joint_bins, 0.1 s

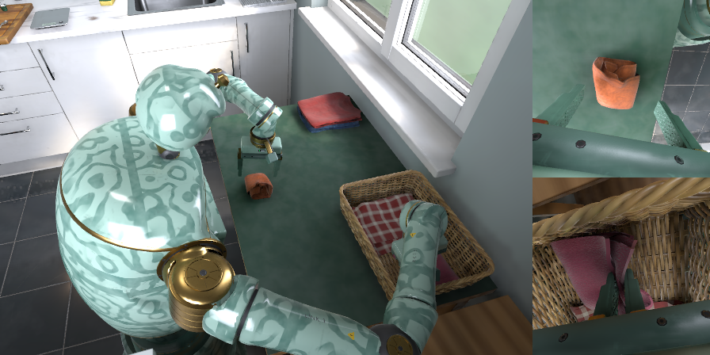R joints 94 44 -81 91 -141 101 113, 623 -257 48, 22 -4 -97, -96 14 -23, 10. L joints 90 46 -74 134 139 -130 26, 370 173 83, -12 3 -99, -95 30 13, 96. Torso joints 196. Base. Camera 120 -530 840, 25 64 -72, 92 -38 -2

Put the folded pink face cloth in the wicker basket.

128 127 128 127 128 128 127 13 128 128 128 128 128 128 128 223 128 128 128 128
